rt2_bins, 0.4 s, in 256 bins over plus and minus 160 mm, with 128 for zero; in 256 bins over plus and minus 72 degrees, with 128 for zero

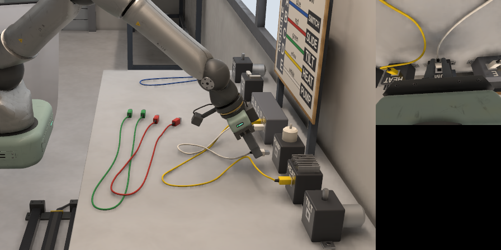R 690 -247 46, 51 0 -86, 0 100 -1, 16. Base. Camera 410 -1505 643, 8 92 -39, 100 -8 3

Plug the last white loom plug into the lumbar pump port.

0 137 127 129 127 128 128 255 128 128 128
